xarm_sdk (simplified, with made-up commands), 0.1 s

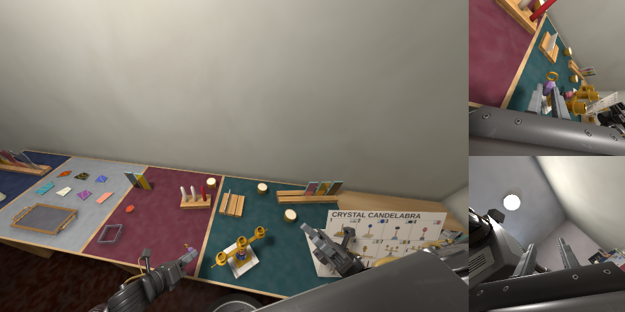R 247 -276 1151, 37 65 66, 89 -6 -45, 43. L 339 87 965, 51 -69 -52, -24 -69 68, 18. Base. Camera 131 -21 1617, 71 -18 -68, -25 -97 0
right.set_servo_cartesian([247.2, -276.1, 1150.6, -34.4, -37.0, -71.2])
right.set_gripper_position(332)
left.set_servo_cartesian([338.9, 86.6, 965.3, 127.6, -31.2, 14.9])
left.set_gripper_position(137)
base.move(0.0, 0.0, 0.0)

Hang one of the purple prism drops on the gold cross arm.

right.set_servo_cartesian([239.0, -297.2, 1152.0, -32.1, -29.1, -74.4])
left.set_servo_cartesian([331.1, 83.5, 960.0, 128.8, -36.5, 8.7])
left.set_gripper_position(107)
base.move(0.2, 0.0, 0.0)
